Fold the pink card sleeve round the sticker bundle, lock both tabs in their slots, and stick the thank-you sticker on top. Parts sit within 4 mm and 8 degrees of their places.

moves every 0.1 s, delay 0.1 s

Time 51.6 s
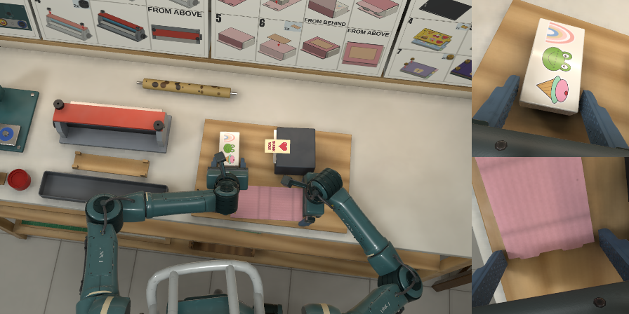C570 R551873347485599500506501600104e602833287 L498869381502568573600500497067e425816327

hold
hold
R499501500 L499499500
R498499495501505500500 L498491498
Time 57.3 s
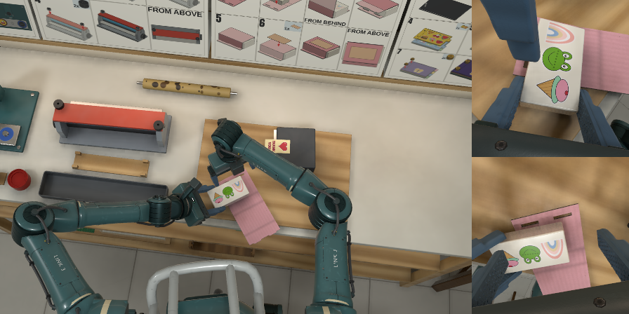C570 R505858361507599487589500545110e563804326 L490868353566568533545501410057e390798317

R522499456507500504500
R522501456507500504500
R523502455506500504500
R523505455506500504500
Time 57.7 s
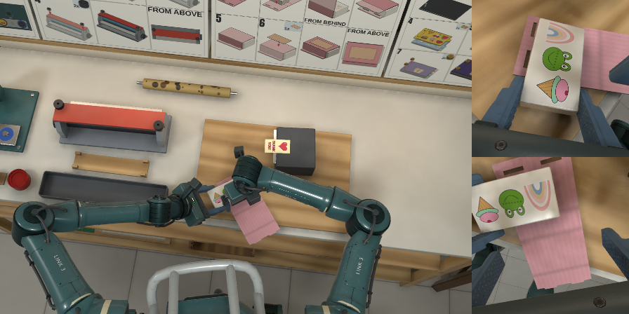C570 R514858343501600498589500545110e584807318 L490868353566568533545501410057e390798317

R523507456507500504500
R522510457507500504500
R517513465506500504500
R510519480506500503500
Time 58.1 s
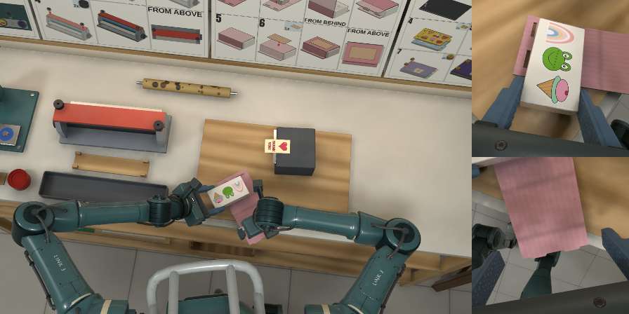C570 R522861326495599509589500545110e599810307 L490868353565568533545501410057e390798317

R504517492505500503500
R501509498
hold
hold
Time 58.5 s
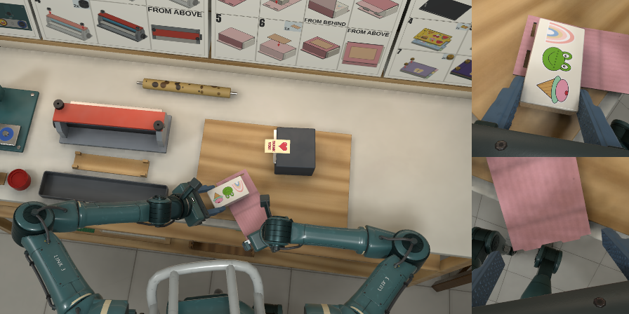C570 R523866324493599514589500545110e601812304 L490868353566568533545501410057e390798317

hold
R499511502500499500494
R499520503500498500481
R499517502
hold
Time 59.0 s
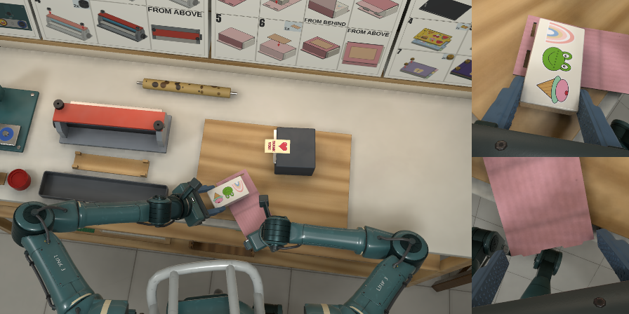C570 R523871324492599513589500546092e601814303 L490868353566568533545501410057e390798317

hold
R500497501
R499485503
R497471507
